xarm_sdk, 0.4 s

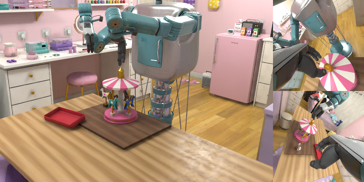R 503 -79 298, 0 0 -100, 55 84 0, 46, tips 15 16 125, 24 77 125, 6 77 125. L 534 201 290, 0 0 -100, 74 68 0, 43, tips 15 -18 124, 24 -76 126, 7 -76 125. Base. Camera 1366 1157 587, -66 -68 -33, -72 69 2
right.set_servo_cartesian([503.4, -79.3, 298.3, 179.9, -0.1, 146.9])
right.set_gripper_position(411)
right.move_thumb(15.0, 15.9, 124.6)
right.move_index(23.5, 77.2, 125.5)
right.move_middle(6.4, 77.4, 125.0)
left.set_servo_cartesian([534.3, 201.0, 289.8, 179.8, -0.2, 132.5])
left.set_gripper_position(379)
left.move_thumb(15.0, -18.0, 124.3)
left.move_index(23.6, -75.8, 125.8)
left.move_middle(6.5, -75.8, 125.3)
base.move(0.0, 0.0, 0.0)

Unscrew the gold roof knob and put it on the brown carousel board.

right.set_servo_cartesian([503.2, -79.4, 297.2, 180.0, -0.2, 146.9])
right.move_thumb(14.5, 16.0, 124.3)
right.move_index(23.5, 77.4, 125.5)
right.move_middle(6.5, 77.6, 125.1)
left.set_servo_cartesian([534.2, 200.9, 288.9, 180.0, -0.2, 132.5])
left.set_gripper_position(377)
left.move_thumb(15.2, -18.0, 124.5)
left.move_index(23.6, -76.0, 125.8)
left.move_middle(6.5, -76.0, 125.4)
